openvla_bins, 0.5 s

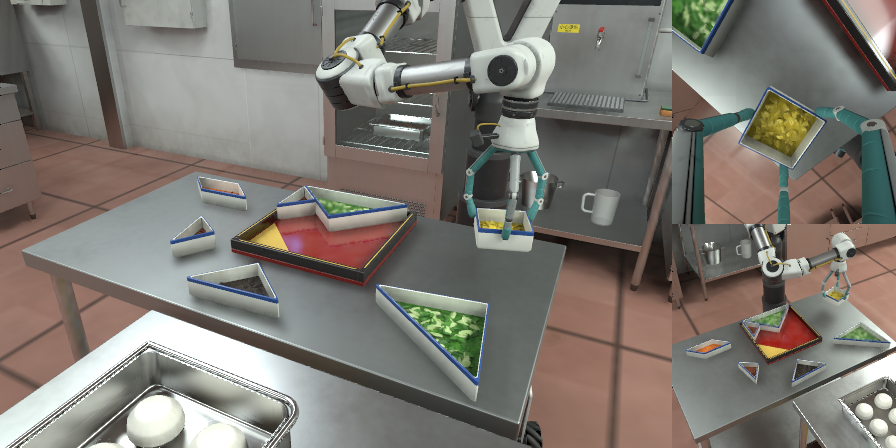R 318 -6 988, 0 90 43, 18 -42 89, 105, tips 0 -56 199, 51 29 199, -53 30 199. Base. Camera 531, -1 -90 -44

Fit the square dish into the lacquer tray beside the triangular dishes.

43 113 156 129 184 154 132 128 128 128 128 129 128 129 128 128 128 128 128
